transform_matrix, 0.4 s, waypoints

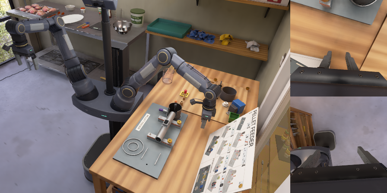R 297 -340 249, 0 0 -100, 0 -100 0, 110. L 151 695 52, 0 0 -100, -100 -8 0, 40. Base. Camera 1080 642 910, -74 -24 -62, -35 94 5
right matrix: 1.000 0.000 -0.002 0.297 0.000 -1.000 -0.001 -0.340 -0.002 0.001 -1.000 0.249; gripper: 0.110
left matrix: 0.075 -0.997 0.000 0.151 -0.997 -0.075 0.005 0.695 -0.005 0.000 -1.000 0.052; gripper: 0.040
base: 0.000 0.000 0.000

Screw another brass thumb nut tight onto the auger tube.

right matrix: 1.000 0.000 -0.001 0.295 0.000 -1.000 -0.001 -0.340 -0.001 0.001 -1.000 0.250
left matrix: 0.075 -0.997 0.002 0.149 -0.997 -0.075 0.005 0.694 -0.004 -0.002 -1.000 0.052
base: -0.027 -0.006 0.106
